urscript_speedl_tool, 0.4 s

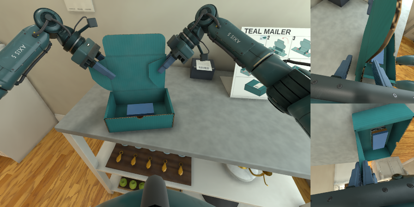R 21 240 460, -66 74 -9, 12 -1 -99, 6. L -156 241 441, 67 74 7, 11 -1 -99, 50. Base. Head 0 42. Camera 406, 0 67 74, 100 0 0

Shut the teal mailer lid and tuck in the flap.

speedl(in_tool([0.000, 0.000, 0.000, 0.00, 0.00, 0.00]), a=5) # right
rq_move(255) # right
speedl(in_tool([-0.086, 0.026, -0.083, -0.01, 0.00, -0.01]), a=5) # left
rq_move(139) # left
set_base([0.000, 0.000, 0.000])
set_head([0.00, 0.00])
